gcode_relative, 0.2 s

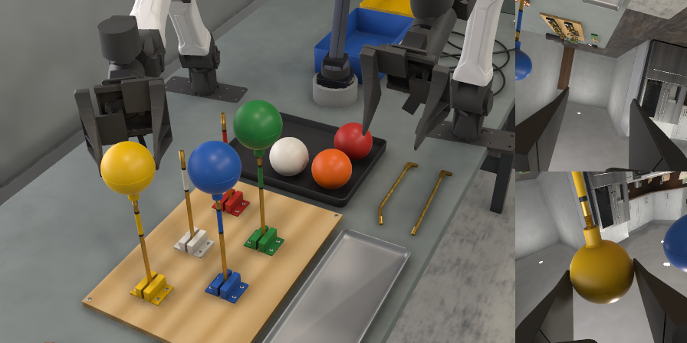R 671 -102 254, 87 49 0, -49 87 1, 75. L 501 232 268, 91 -13 -40, 14 99 -1, 75. Camera 1339 392 842, -73 -32 -60, -37 93 -4

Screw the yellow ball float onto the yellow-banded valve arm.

T1 G91 G1 X20.3 Y10.8 Z0.3 A-0.3 B0.3 C-0.5 S74.5
T2 G91 G1 X0.1 Y-0.1 Z0.0 A0.0 B0.0 C0.0 S74.7
